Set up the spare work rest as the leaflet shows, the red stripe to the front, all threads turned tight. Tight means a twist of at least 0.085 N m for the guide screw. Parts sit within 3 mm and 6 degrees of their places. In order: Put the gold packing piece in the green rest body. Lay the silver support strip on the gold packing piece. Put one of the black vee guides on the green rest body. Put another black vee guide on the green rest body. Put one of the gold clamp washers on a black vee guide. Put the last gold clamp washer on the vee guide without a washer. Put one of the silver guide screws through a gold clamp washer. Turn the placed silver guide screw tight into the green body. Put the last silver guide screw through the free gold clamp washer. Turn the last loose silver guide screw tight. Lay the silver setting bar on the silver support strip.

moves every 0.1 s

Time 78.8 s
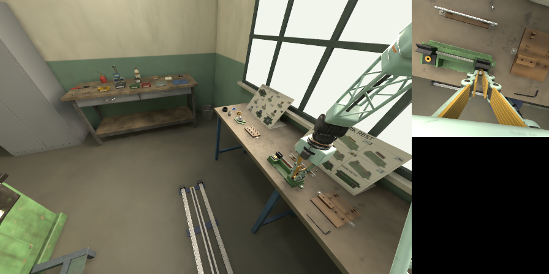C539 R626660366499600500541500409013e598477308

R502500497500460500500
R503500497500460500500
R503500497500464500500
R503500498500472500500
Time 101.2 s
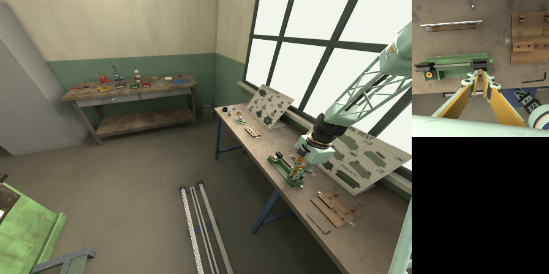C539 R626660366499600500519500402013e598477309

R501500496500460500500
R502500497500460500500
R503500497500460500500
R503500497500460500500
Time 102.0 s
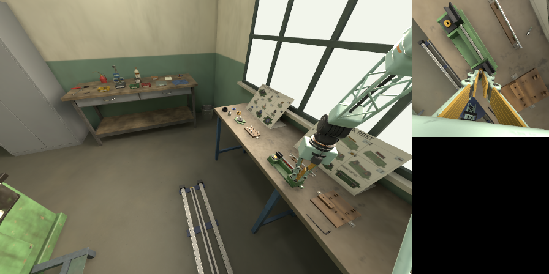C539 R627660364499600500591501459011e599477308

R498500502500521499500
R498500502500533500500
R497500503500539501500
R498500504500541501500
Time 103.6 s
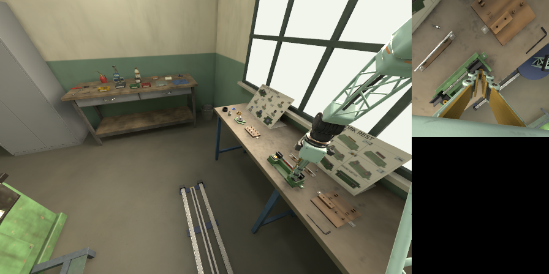C539 R626661369500600500447500415008e597478310

R500499499500491500510
R500499498500481500504
R500499497500471500500
R500499496500463500500
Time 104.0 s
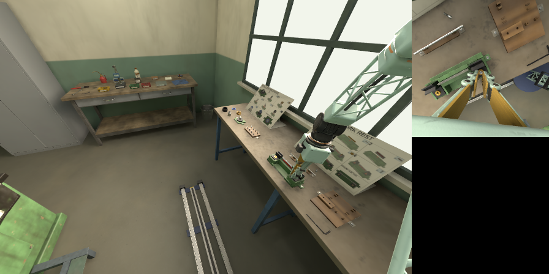C539 R626660368499600500478500402013e598478309

R499500495500459500500
R500501495500459500500
R501501496500460500500
R501500496500460500500
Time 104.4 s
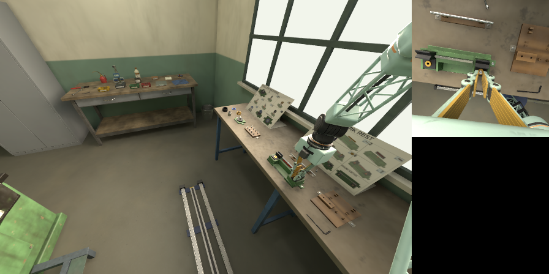C539 R626661366499600500540500408012e598477308

R502499496500460500500
R503500497500460500500
R503500497500461499500
R503500498500467499500
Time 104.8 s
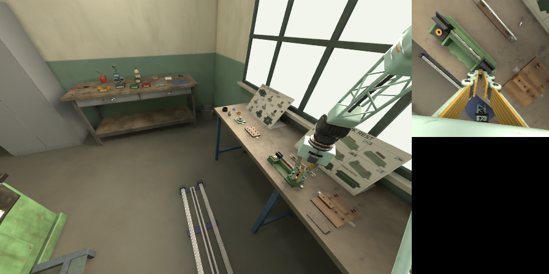C539 R627660364500600500585500447012e599477308

R502499499500476500487
R501500500499493500500
R499500500499512500500
R497500502500527500500
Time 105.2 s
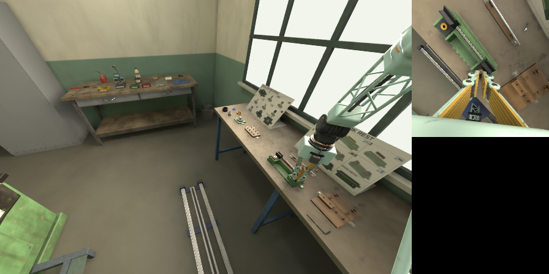C539 R627660364500600499585500448008e599477308

R497500502500536500500
R497500503501539500500
R498500503501540500500
R499500504501540501500
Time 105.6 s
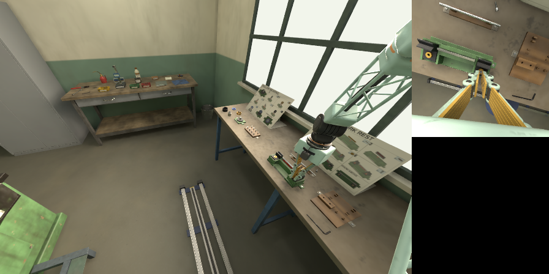C539 R626660366501600499540499409007e597477308

R500500504501540501500
R500500504501540500500
R501500504501540500500
R501500504501540500500
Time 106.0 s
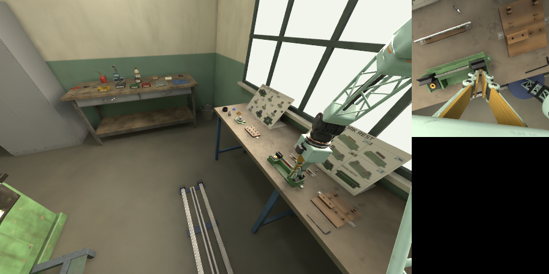C539 R626660368500600499480499402007e597478309

R502500503501535500500
R502500502501527499510
R501500501501511500505
R500500499500493500500
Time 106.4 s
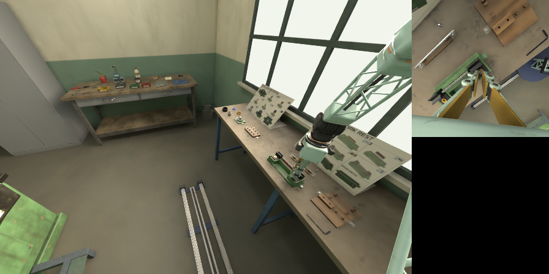C539 R626660369499600500453500412016e598478310

R500500497500477499500
R499500496501465500500
R499500496500460500500
R500500496500460500500
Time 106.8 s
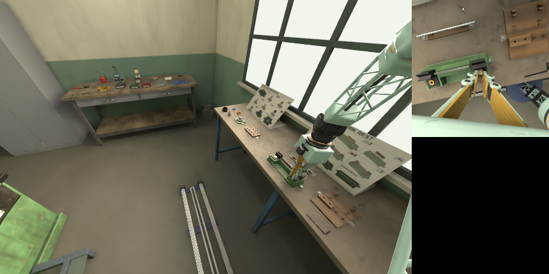C539 R626660367500600500504500400013e598477309

R500500496500460500500
R502500495500460500500
R502500496500460500500
R502500497500460500500
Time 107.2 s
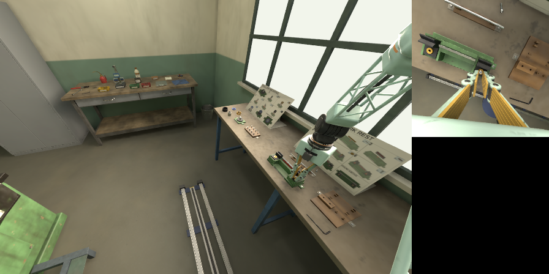C539 R626661365500600500555500416013e598477308

R503500497500460500500
R503500498500464500500
R503500498500471500500
R501500499500485500487
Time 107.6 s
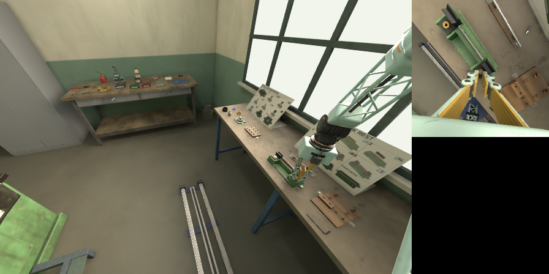C539 R627661364499600500591501459013e599477307

R500500500500504500500
R498499501499521499500
R497500502499533499500
R497500503500539500500
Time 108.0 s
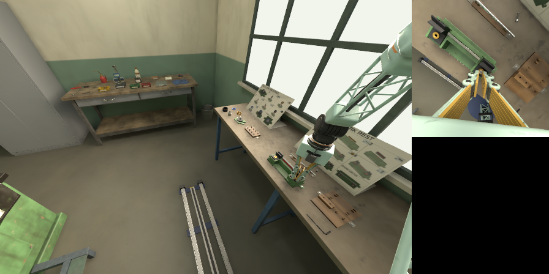C539 R627661365501600499571499430008e598477308

R498500503501541501500
R498499504501541501500
R499499504501540500500
R500499504501540500500
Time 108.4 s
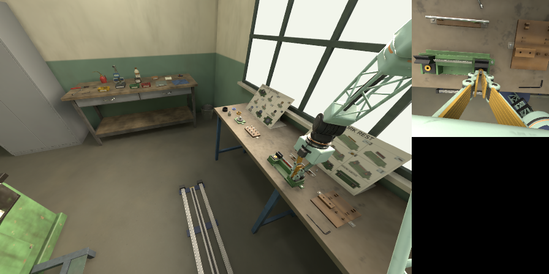C539 R626661366500600499524499403008e597477309

R501499504501540500500
R501499504501540500500
R502499504501538500500
R502499503501531499500
